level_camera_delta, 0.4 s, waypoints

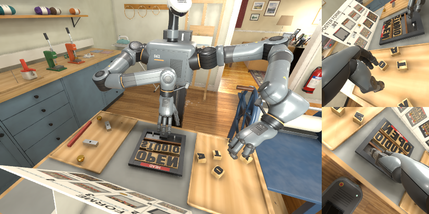R 54 457 600, 10 88 46, -18 47 -87, 31, tips 68 94 80, 33 138 102, 6 145 109, -20 132 109. L 305 426 358, 0 100 0, 93 0 37, 47, tips 17 -15 123, 26 -79 125, 6 -78 125, -13 -40 66. Base. Camera 538, 1 55 84, 100 -2 0

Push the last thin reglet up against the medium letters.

R500505500500500500498t491509494i500504495m500508493r499513488 L500500500500500500501t500500500i500500500m500501500r500500500 B500500500
